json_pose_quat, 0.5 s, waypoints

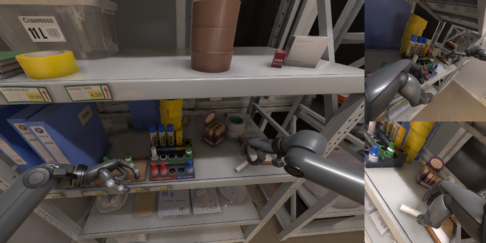R 539 -257 1074, 11 6 -99, 87 47 12, 37, tips 17 20 124, 26 73 125, 6 73 124, -13 40 67. L 387 191 1104, -27 -82 -50, -95 31 0, 35, tips 17 -21 124, 26 -72 125, 6 -73 125, -13 -40 66. Base. Camera 138 5 1535, 81 4 -58, 5 -100 0
{"right": {"position": [0.539, -0.257, 1.074], "rotation": [0.031, 0.512, 0.857, 0.054], "gripper": 0.037, "thumb": [0.017, 0.020, 0.124], "index": [0.026, 0.073, 0.125], "middle": [0.006, 0.073, 0.124], "ring": [-0.013, 0.040, 0.067]}, "left": {"position": [0.387, 0.191, 1.104], "rotation": [0.404, 0.510, -0.700, 0.294], "gripper": 0.035, "thumb": [0.017, -0.021, 0.124], "index": [0.026, -0.072, 0.125], "middle": [0.006, -0.073, 0.125], "ring": [-0.013, -0.040, 0.066]}, "base": [0.000, 0.000, 0.000]}

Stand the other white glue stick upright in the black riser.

{"right": {"position": [0.534, -0.261, 1.051], "rotation": [0.127, 0.434, 0.892, -0.018], "thumb": [0.017, 0.021, 0.124], "ring": [-0.013, 0.040, 0.066]}, "left": {"position": [0.387, 0.190, 1.104], "ring": [-0.013, -0.041, 0.066]}}
